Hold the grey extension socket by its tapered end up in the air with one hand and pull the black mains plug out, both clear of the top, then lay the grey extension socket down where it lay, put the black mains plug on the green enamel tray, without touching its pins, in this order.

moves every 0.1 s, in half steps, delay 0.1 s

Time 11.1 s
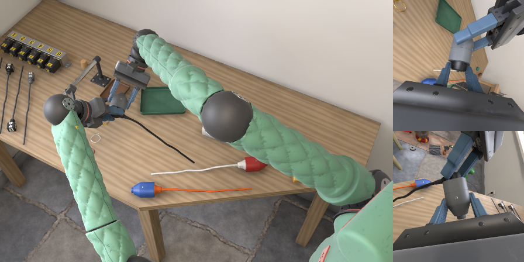C555 R437777472455567441413453513049e523697399 L439775460558568545575434503035e465788335

hold
hold
L502494491504506498500
L501496490510508498500
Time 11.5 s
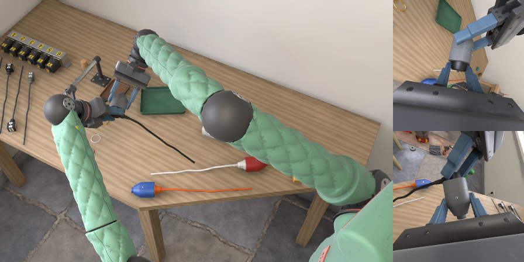C555 R437777472455567441413453513049e523697399 L439775460558568545575434504035e465788335

L502494488501504498500
L503492487489496501500
L503492490492498501500
L502496491507506498500
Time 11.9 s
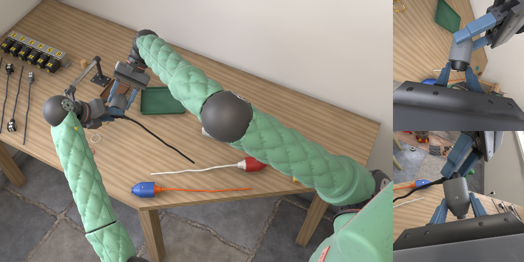C555 R437777471456567440413453513049e523697400 L439774460558568544575434503035e465788335

L501496490506504500500
L502492488492498501500
L503492490494498500500
L502496491507506498500
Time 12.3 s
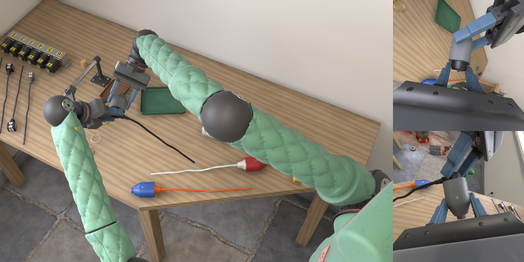C555 R437777471456567440413453513049e523697400 L439774459558569544575434504035e465788335

L499496489507506498500
L502492488492498501500
R500496506500502500500 L503492490494498500500
L502496491507506498500
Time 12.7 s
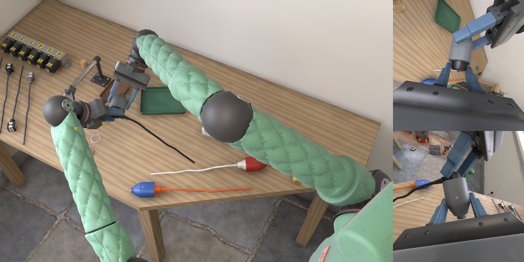C555 R437777472455567441413453513049e523697400 L439774459558568545575434502035e465788334

L499496489507506498500
L502492488492498501500
L503492490494498500500
L502496491507506498500
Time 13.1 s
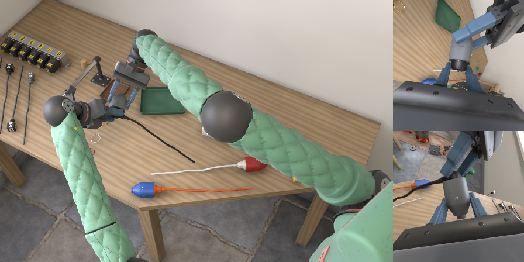C555 R437777472456567441412453513049e523697400 L439774459558568544575434504035e465788334

L499498489507506498500
L502494488492500501500
L503492490493500502500
L502496491506506500500
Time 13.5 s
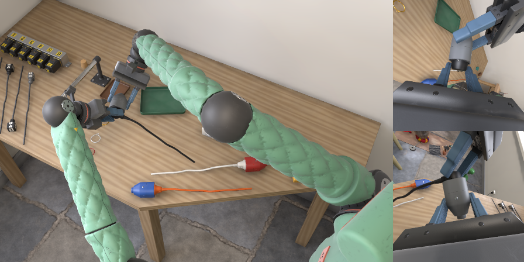C555 R437777472456567441412453513049e523697400 L439774459558568545575434503034e465788334

L502496488507504498500
L502492488493498499500
L502492488493498499500e507494519
L502496491506506500500e508512515
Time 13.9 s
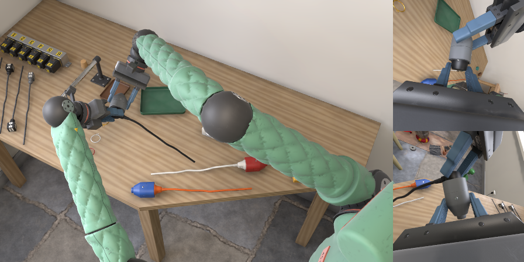C555 R437777472456567441412453513049e523697400 L439774459558568545575434503034e464788334

L501498490506506500500e505506510
L502492488492498501500e505484512
R502494504 L502492488494498500500
L501496490507506498500
